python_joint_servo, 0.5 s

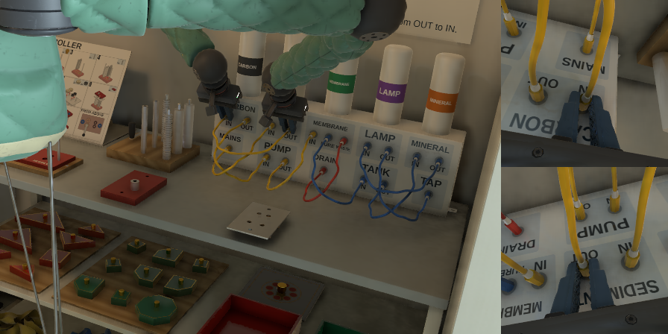R joints 92 17 -119 95 47 -39 70, 852 123 1000, 51 36 -78, -58 81 -1, 12. L joints 97 44 -128 118 -139 77 -54, 743 274 998, 52 36 -78, -58 82 0, 13. Torso joints 859. Base. Camera -172 -1197 1535, 53 77 -37, 84 -53 9
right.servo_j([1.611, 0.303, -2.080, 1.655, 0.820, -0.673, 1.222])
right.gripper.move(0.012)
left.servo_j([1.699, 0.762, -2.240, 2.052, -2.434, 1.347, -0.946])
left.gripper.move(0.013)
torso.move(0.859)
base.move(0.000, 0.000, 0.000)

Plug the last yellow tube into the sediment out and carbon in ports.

right.servo_j([1.606, 0.314, -2.070, 1.666, 0.797, -0.672, 1.236])
right.gripper.move(0.023)
left.servo_j([1.705, 0.764, -2.240, 2.061, -2.434, 1.356, -0.946])
left.gripper.move(0.023)
